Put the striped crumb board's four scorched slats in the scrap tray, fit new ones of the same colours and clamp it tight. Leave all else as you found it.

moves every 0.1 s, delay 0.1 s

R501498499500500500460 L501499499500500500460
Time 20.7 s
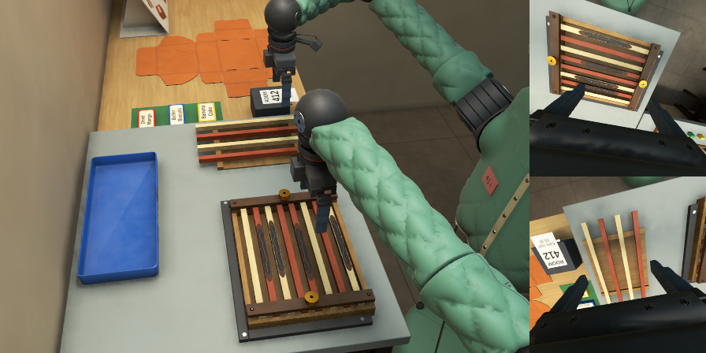C542 R510699555500600500519500402110e581665658 L524688437500600500519500402110e589652331

R501499495500502500460 L502501497500500500460
R502501488500505500460 L502506493500500500460
R502503480500517500460 L502514486500502500460
R502505473500534500474e484484484 L501524478500504500462
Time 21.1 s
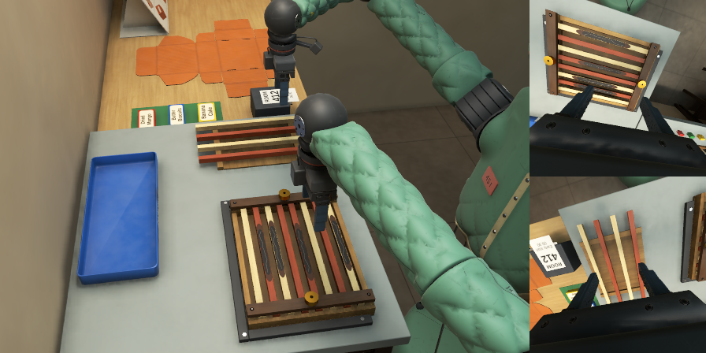C542 R510700551500600500506500400070e578663655 L524691434500600500518500402064e590654328

R502505471500545500500e484481482 L501532470500504500500
R502504472500550500500e485480481 L502537466500505501500
R502505474500550500500e486481481 L503537467500505501500
R502504474500551501500e486480480 L503533471500505500500
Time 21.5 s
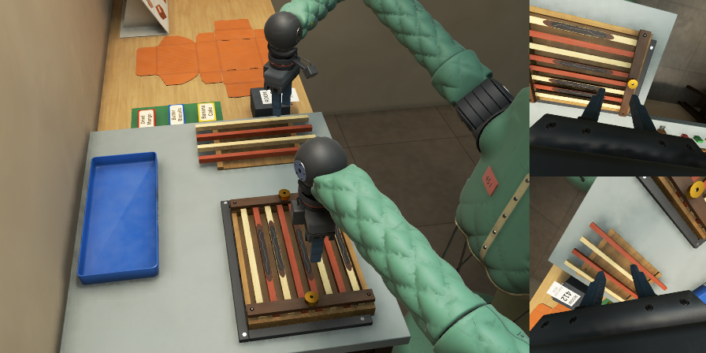C542 R510703540501600500447500415044e574657650 L524705422500600500511500401044e595662321

R502504475500550501500e486480479 L502526477500504500500
R502505475500550500500e486479478 L501516485
R502505474500550500500e485479476 L501509492
R502505474500551500500e486478475 L501503496
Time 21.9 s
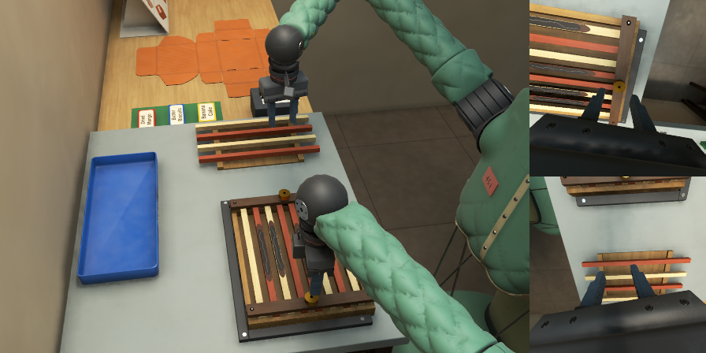C542 R511706528500600501401500486044e569645640 L524716413500600500507500400044e601671314

R502504474499551501500e488477474
R502504474499551501500e489476472
R502505474500551500500e489475469
R502505473500553500500e489474467
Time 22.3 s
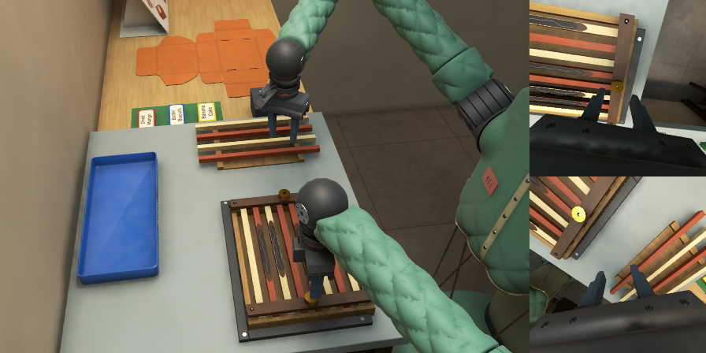C542 R511709516500600500419500559044e565634628 L524716413500600500507500400044e602671314

R502505473500553500500e490473465
R502505473500553500500e492472463
R502505473500554501500e493472461
R502504474500553501500e495472459
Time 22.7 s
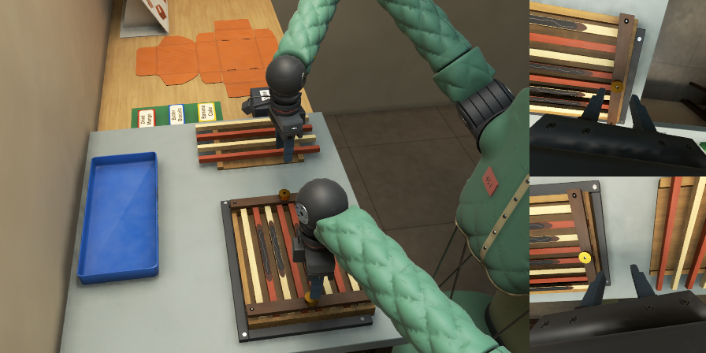C542 R512712505500600500477500597044e564624618 L524716413500600500507500400044e602671314

R502504474499552500500e496472457
R502506472499550500500e496474453
R502506473500543500500e494480455
R502505477500527500500e487497471
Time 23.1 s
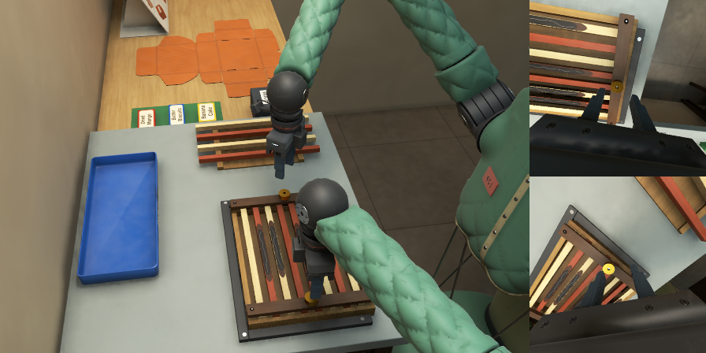C542 R512715493500600500551500586044e564611600 L524716413500600500507500400044e602671314

R501502485500512501500e482510488
R501501494
R501499500499501500500
hold
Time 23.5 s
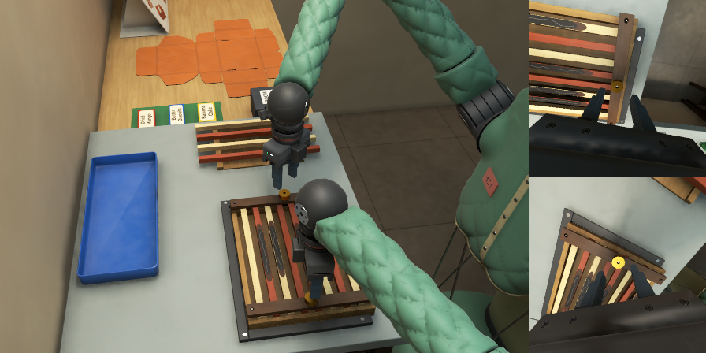C542 R512716487500600500566500575044e561610593 L524716413500600500507500400044e602671314

hold
hold
hold
R500498502 L501498502
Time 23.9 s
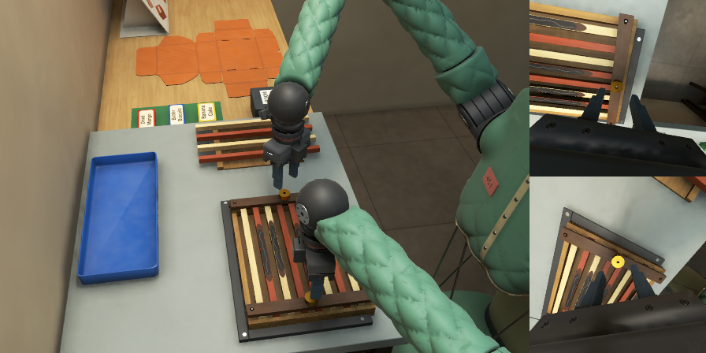C542 R512716487500600500566500575044e561610593 L524716412500600500507500400044e602671314

R501498502 L501497502
hold
hold
hold
hold
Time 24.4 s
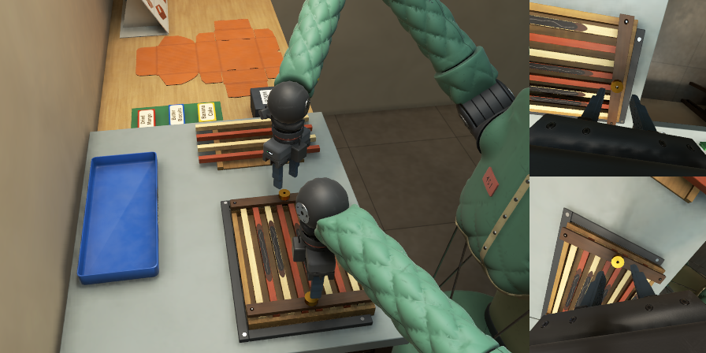C542 R512716487500600500566500575044e561610594 L524716413500600500507500400044e602671314

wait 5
L501498502
hold
L501498501
hold
R501499501 L501499501500501500500
R501505502500505500500e488511500 L501505501500506500500
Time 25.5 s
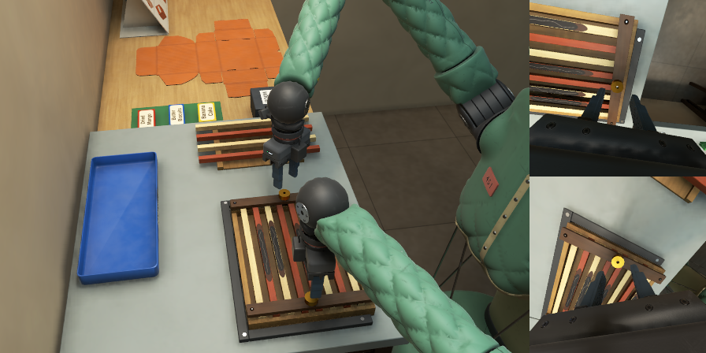C542 R512716488500600500566500575044e561610594 L524716413500600500507500400044e602671314

R500513502500512500500e482519503 L501513502500512500500
R499522502500518500500e476526504 L500522502500518500500
R500527502500521500500e474530505 L500527502500522500500
R501523502500514500500e478526503 L500521501500514500500
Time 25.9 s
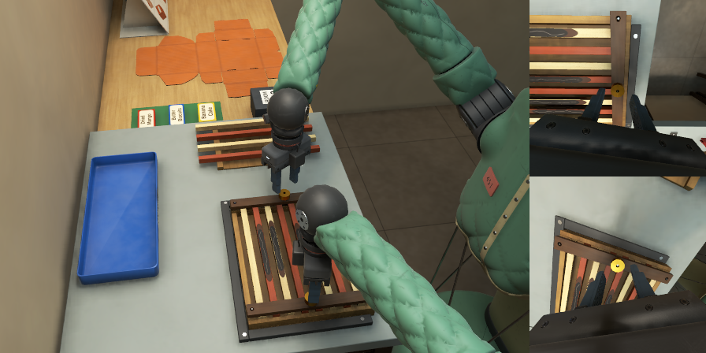C542 R512723488500600500580500560044e554619596 L524723413500600500485500401044e601676313

R501513501e484519502 L501513501
R502504501e490512500 L502504501500501500500
R502501501 L502500501
hold
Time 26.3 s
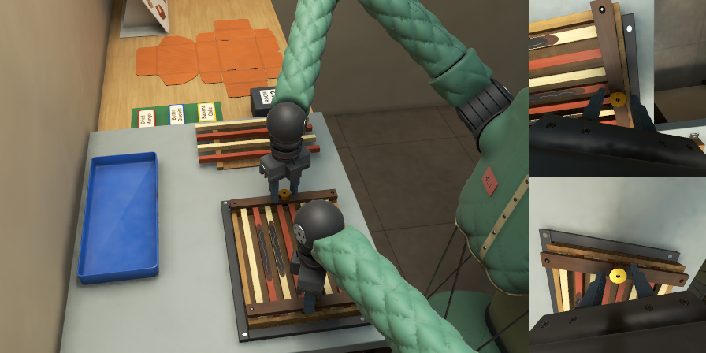C542 R512729488500600500585500553044e551623598 L524729413500600500477500403044e601678313

hold
hold
hold
R501498501499500500470 L501498501500500500471
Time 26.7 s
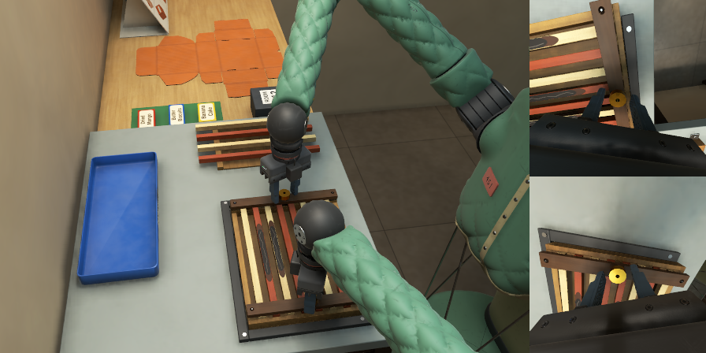C542 R512729488500600500585500553044e551623598 L524729413500600500477500403044e600678313

hold
hold
hold
hold
